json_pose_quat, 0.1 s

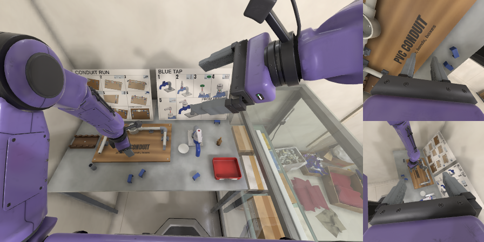R 371 -37 495, 37 73 -58, 91 -17 37, 94. L 445 256 69, 3 -5 -100, -89 -46 0, 40. Base. Camera 127 2 677, 64 2 -77, 2 -100 0
{"right": {"position": [0.371, -0.037, 0.495], "rotation": [0.143, -0.628, -0.629, -0.435], "gripper": 0.094}, "left": {"position": [0.445, 0.256, 0.069], "rotation": [0.012, 0.854, -0.519, 0.024], "gripper": 0.040}, "base": [0.000, 0.000, 0.000]}

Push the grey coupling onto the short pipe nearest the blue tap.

{"left": {"position": [0.426, 0.297, 0.067], "rotation": [-0.040, 0.767, -0.639, -0.045]}}
